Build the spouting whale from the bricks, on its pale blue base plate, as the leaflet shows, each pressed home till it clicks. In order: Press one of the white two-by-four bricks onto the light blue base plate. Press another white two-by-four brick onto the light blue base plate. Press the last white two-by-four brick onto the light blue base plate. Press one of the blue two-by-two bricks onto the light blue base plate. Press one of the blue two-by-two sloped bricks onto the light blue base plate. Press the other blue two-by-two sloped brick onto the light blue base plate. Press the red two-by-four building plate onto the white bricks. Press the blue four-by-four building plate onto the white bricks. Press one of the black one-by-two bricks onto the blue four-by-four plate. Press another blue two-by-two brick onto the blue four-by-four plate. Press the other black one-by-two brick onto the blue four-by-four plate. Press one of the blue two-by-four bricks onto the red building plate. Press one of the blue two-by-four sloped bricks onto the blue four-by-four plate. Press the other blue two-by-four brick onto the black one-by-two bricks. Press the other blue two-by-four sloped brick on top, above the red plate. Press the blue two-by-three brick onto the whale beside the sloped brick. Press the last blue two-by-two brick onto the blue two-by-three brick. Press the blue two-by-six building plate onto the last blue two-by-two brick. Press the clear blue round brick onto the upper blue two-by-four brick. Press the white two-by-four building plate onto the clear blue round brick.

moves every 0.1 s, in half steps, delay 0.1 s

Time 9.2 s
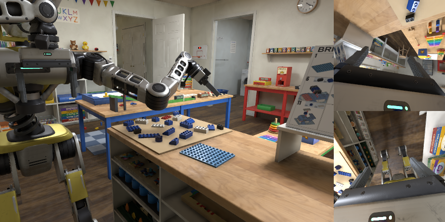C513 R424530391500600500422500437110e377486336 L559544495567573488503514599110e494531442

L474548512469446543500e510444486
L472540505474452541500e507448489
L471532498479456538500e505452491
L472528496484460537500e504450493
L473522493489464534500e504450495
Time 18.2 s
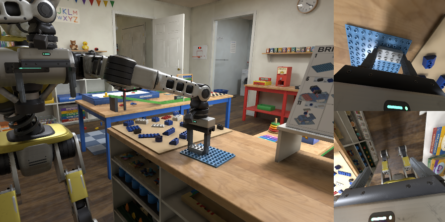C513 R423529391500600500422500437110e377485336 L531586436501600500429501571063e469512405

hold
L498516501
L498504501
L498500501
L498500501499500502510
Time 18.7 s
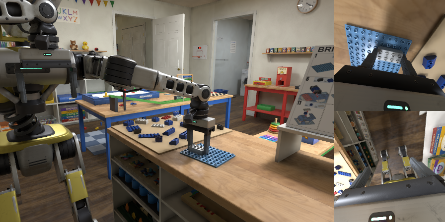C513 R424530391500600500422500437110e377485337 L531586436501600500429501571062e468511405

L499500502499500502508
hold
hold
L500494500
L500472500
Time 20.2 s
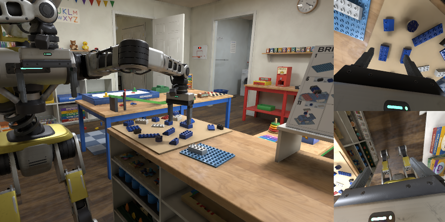C513 R424529391500600500422500437110e377485337 L512569478500600500417501556081e480500415

L431498606502482501500
L428500603500482500500
L424500602500482500500e552494581
L419498598502484501500
L416498593502484501500
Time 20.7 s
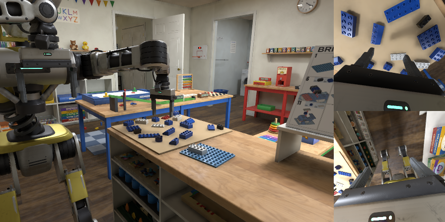C513 R424529391500600500422500437110e377485337 L492569505501600500409501542081e494499435

L415502591500486500500
L412510586499486502500
L419526577501488502500
L432538564502490501500
L458544540502494501500
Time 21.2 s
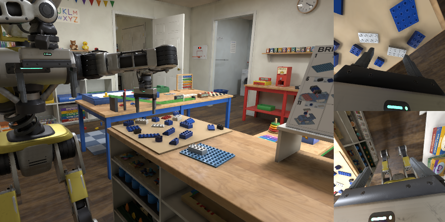C513 R424529391500600500422500437110e377485336 L471573527500600500405500531081e501502464

L481540516500496500500
L497524503
hold
hold
hold
hold
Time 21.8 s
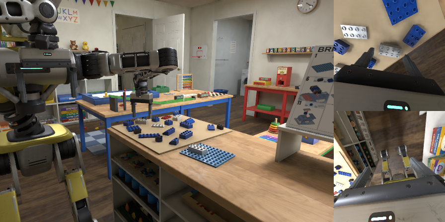C513 R424529391500600500422500437110e377485337 L469579529500600500404500529081e501503469

L498514499
L497528497
L499530498
L500522500
L500512500
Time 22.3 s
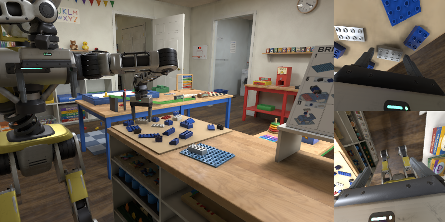C513 R424529391500600500422500437110e377485337 L468584529500600500404500529081e501503470

hold
hold
L500500500500498500460
L500500500500498500460
L500500500500500500460
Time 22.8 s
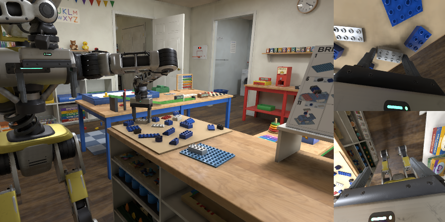C513 R424529391500600500422500437110e377485337 L468585529500600500404500529062e501504471

L500500500500500500490
L500500500500500500490
L500500500500500500490
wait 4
L500472500
L502444499
L517430484500504500500
L538434467500508500500
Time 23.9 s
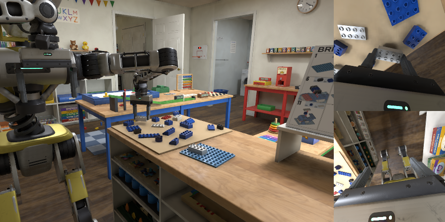C513 R424529391500600500422500437110e377485337 L469577528500600500404500529062e501502465

L563450445500510500500
L584470428500512500500
L593488418499514502500
L594496414498516499500
L589500410498516499500
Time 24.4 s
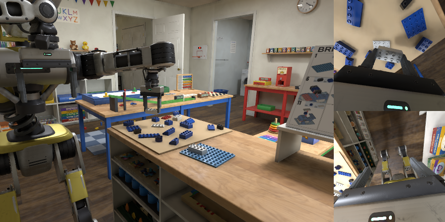C513 R424529391500600500422500437110e377485337 L488568511500600501408499539062e495499438

L587500410500516500500
L584502405500518500500
L580500404498518499500
L577500401498518499500
L574500398501518498500
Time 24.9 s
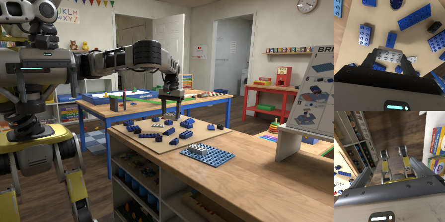C513 R424529391500600500422500437110e377485337 L511568486499600500415499553062e483500419

L572502395501518498500
L569502394498516499500
L565504393498514499500
L559510392498514499500e479510480
L552524400499514498500e485514486
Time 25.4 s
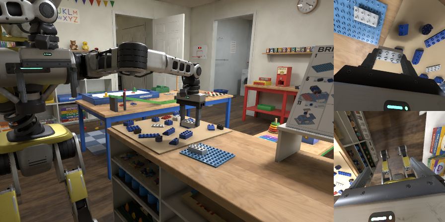C513 R424529391500600500422500437110e377485337 L529569457500600500424499565062e475503410

L544538417501510498500e494524492
L526544449500506500500e501528498
L512540478498504499500e502522501
L505524495e503508503
Le500504500
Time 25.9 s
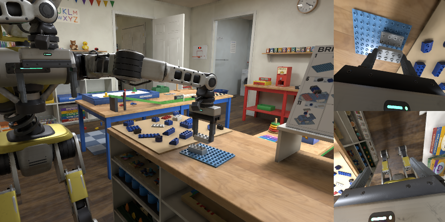C513 R424529391500600500422500437110e377485336 L537578442500600500429500571062e474508409

hold
hold
L499506502
L501512502
L502520501
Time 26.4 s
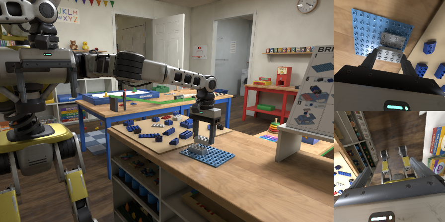C513 R424530391500600500422500437110e377485336 L537579442500600500429500571062e475509409

L502524501
L498522499
L497514497
L497508497
L498506501
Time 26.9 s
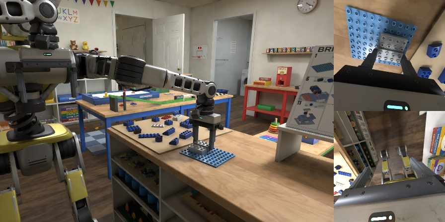C513 R424529391500600500422500437110e377485336 L537584442500600500429500571062e475512410

L497504503
L497502503
L498508501
L501514498
L501524498
